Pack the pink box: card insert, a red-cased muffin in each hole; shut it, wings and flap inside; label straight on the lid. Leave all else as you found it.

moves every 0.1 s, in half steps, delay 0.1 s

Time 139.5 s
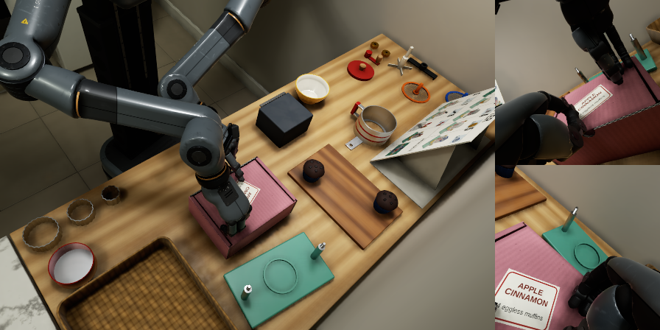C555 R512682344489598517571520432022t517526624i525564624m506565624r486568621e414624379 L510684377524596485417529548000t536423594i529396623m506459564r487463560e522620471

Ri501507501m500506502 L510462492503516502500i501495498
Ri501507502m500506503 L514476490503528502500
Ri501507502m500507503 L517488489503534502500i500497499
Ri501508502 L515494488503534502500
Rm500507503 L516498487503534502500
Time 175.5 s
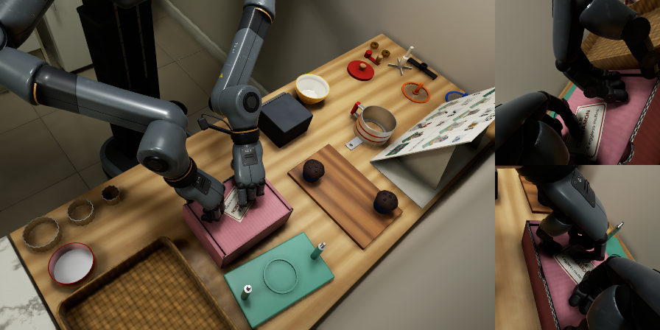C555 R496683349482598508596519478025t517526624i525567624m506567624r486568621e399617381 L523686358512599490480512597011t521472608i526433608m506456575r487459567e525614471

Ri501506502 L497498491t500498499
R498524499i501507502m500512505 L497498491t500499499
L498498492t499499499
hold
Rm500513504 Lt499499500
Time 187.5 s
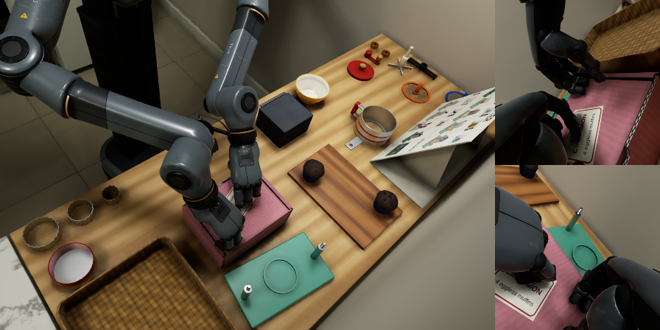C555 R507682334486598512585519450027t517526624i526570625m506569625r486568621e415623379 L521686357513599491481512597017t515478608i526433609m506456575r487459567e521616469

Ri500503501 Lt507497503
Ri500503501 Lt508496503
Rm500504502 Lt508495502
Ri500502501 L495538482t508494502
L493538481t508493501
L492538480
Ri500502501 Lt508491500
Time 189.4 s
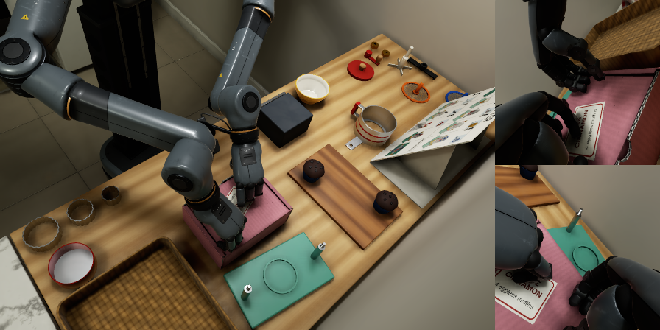C555 R508682334486598513585519451024t517526624i525567624m506566624r486568621e415623379 L522687358513599490481512597014t520475607i526433609m506456575r487459567e524614470

Ri500504502m500508503
Lt503492499
Rm500508503
Rm500508502 L493512488t503493499
Ri500505501 L493508488t503493499
Rm500509502 L496506488t502493499
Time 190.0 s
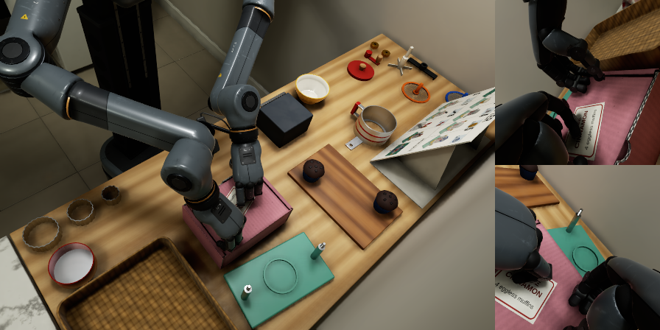C555 R508682334486598514585519451025t517526624i525567625m506567624r486568621e415623379 L522686358513599490481512597013t519474608i526433609m506456575r487459567e524614471

L495506490t502494498
L495504490
Ri501506501m500508503 L496502488
hold
Ri501507501 Lt502495498
Rm500509503
hold
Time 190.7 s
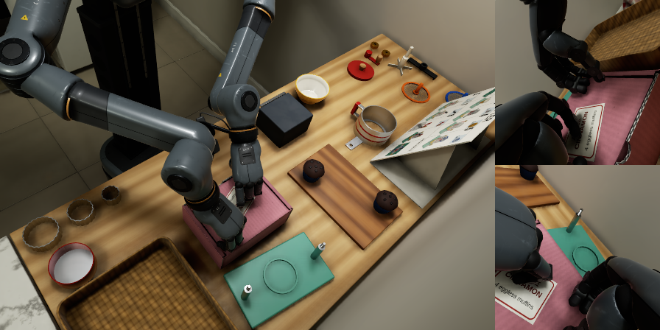C555 R508682334486598513585519451025t517526624i525567624m506568624r486568621e415623379 L522686358513599490481513597013t518474608i526433609m506456575r487459567e525614471

Ri501507501
Rm500509504 L497502491t502494497
Ri501508502 L497500491
Lt501495497
L500500493t499500500
L503500492t498504502
Ri501509501m500509504 L504502493t498505502
L503504495
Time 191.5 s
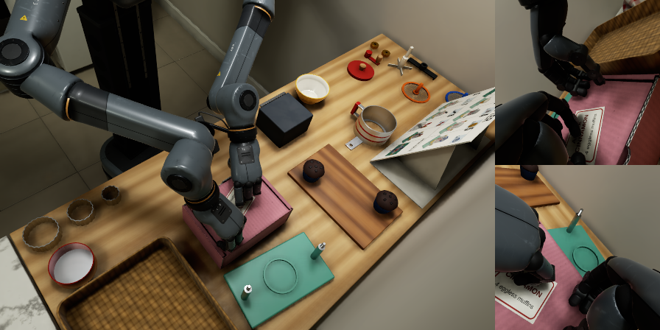C555 R508682334486598513585519451025t517526624i525567625m506568624r486568621e415623379 L521685357512599490481513597012t518473607i526433609m506456575r487459567e525613470

hold
Rm500510504
Ri501509502
hold
R493534500 L500506500
R494536501 L498508506
R496538502 L499516509
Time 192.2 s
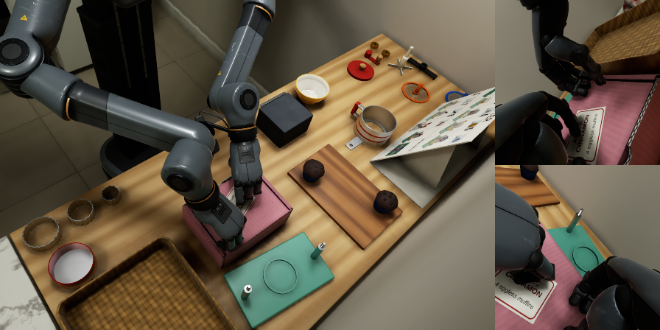C555 R508682334486598513585519451025t517526624i525568625m506568624r486568621e415623379 L521685358513599490481513597013t517474608i526433609m506456575r487459567e526613471

R495540504 L500524507
R495540504m500511505 L500528500
L502526494
L500526488
Ri501509501m500510504 L498526484t501502503
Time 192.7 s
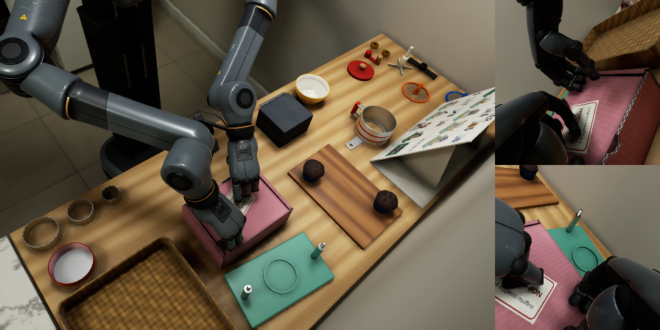C555 R508682334486598512585518450026t517526624i525569625m506569625r486568621e415623379 L520687360513599490481513597012t516473606i526433609m506456575r487459567e527615472

L498526482
L498526482t502503504
L496526481t503503504i500499500
Ri501507501 L496526481
L494528480t504502503
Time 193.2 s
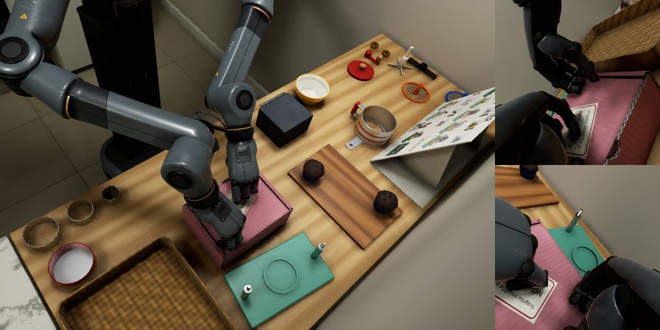C555 R508682334486598512585518450027t517526624i526569625m506569625r486568621e415623379 L519687359513599490481512597013t515474607i526433609m506456575r487459567e524615470

Rm500509504 L496528481t505502503
L497526483
Ri501506501 L497522486t506501502
L498518489t507500502
L498516492t507499502
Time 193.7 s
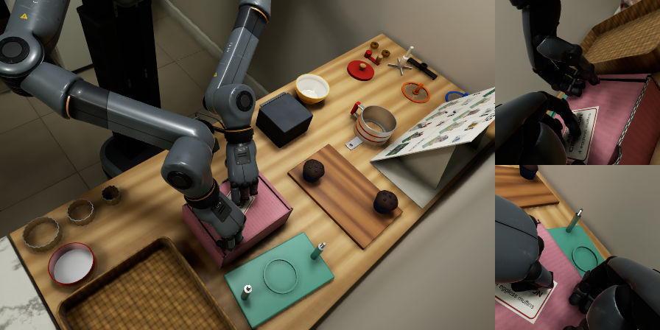C555 R508682334486598512585518450026t517526623i525568625m506568625r486568621e415623379 L519686358513599490481512597016t515477608i526432609m506456575r487459567e523615470

Rm500510504 L497512493
L496508492t506498501
L496506492
Rm500511504 L496504492
Rm500512504 Lt504498499
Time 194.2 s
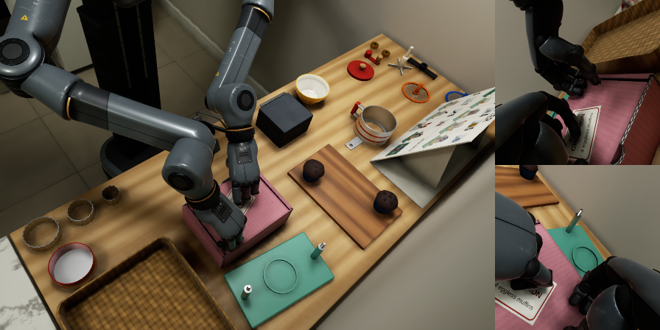C555 R508682334486598512585518451025t517526623i525567624m506567624r486568621e414623379 L520686358513599490481512597015t519476610i526432609m506456575r487459567e525614471

Ri501508502
Lt502497498
Ri501509502m500513504 L494506491502500501500
Lt501497498
Rm500513504 Lt501497498
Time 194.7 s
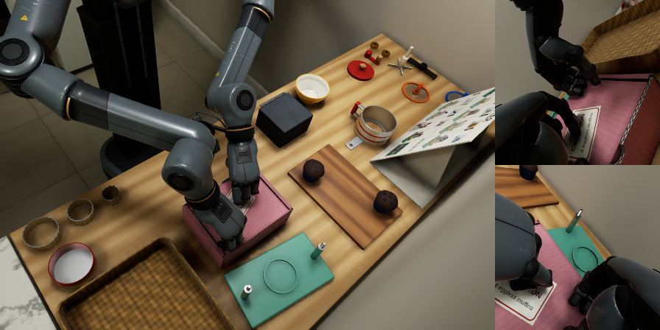C555 R508682334486598513585518450025t517526624i525567624m506567624r486568621e414623379 L520686358513599490481512597015t519476609i526432609m506456575r487459567e524615471

Rm500513504 Lt501496497
Rm500514504
L498502492t501496497
L499500490
Ri501510502 L498500489t501496498
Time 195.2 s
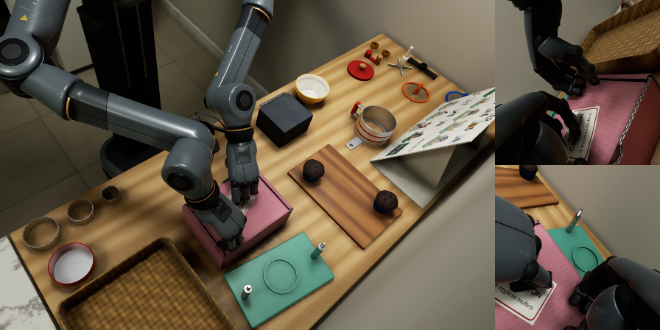C555 R508682334487598513585518450025t517526624i525567625m506567624r486568621e414623379 L519686358513599490481512597015t518475608i526432609m506456575r487459567e525614471

Rm500514504 L499500487
Lt501495498
L500500488
L500502488
hold
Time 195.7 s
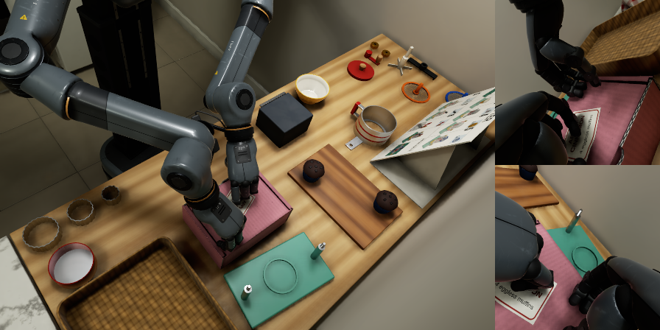C555 R508682334487598513585518450026t517526624i525568625m506568625r486568621e414623379 L519685358513599490481512597015t517475608i526432609m506456575r487459567e524614471

hold
L502502489
L502500489t502494498e499490497
L503498488497500501500
Ri501509501 L502498487
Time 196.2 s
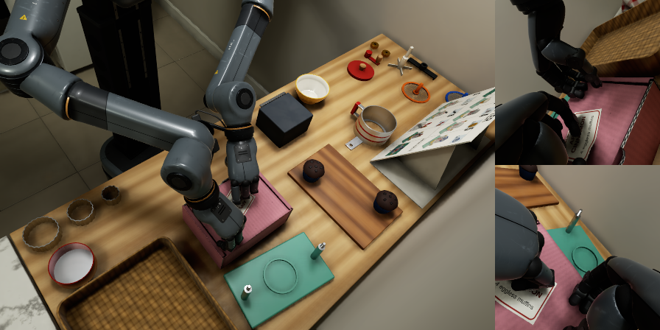C555 R508682334487598513585518450026t517526624i525568625m506568625r486568621e414623379 L519684358513599490481512597015t517475607i526432609m506456575r487459567e525613471

L502498487497500501500
L502500487496500499500
L500502486496500499500
Ri501508502m500514504 L500504486
L500504488498500499500t501498500
